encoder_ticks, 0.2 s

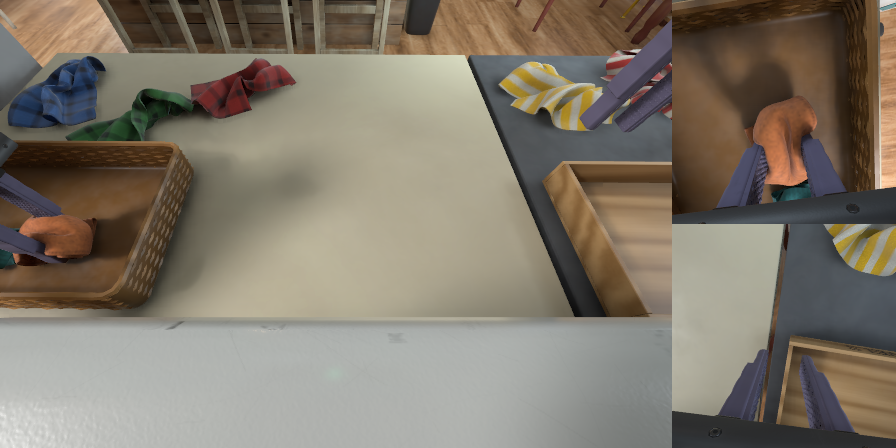R joints 124 65 -105 98 -70 102 -146, 427 -355 916, 0 7 -100, -1 -100 -7, 39. L joints 93 92 -83 129 96 -98 -53, 305 388 806, 0 0 -100, -100 0 0, 35. Torso joints 193. Base. Head 0 60. Camera 137 0 1145, 50 0 -87, 0 -100 0
3461,2793,855,3166,1249,3209,390,39,3106,3098,1108,3520,3143,932,1449,35,193,0,0,2048,2048,2730

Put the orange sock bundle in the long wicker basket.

3461,2793,855,3167,1249,3209,390,39,3104,3110,1109,3536,3143,934,1454,35,193,0,0,2048,2047,2729
